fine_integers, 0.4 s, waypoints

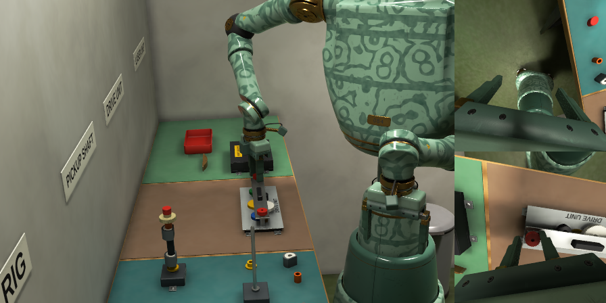R 119 -385 60, 0 0 -100, 55 84 0, 38. L 388 136 125, 0 0 -100, 0 -100 0, 110. Base. Camera 1497 508 808, -75 -54 -38, -57 82 -6
11870,-38530,6012,-8952,-30109,-47,3777,38848,13613,12475,-31413,-6,6,11000,0,0,0

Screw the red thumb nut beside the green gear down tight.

11840,-38662,6099,6021,-30831,-17,3735,38825,13625,12472,-31416,1,6,11000,-4,6,3
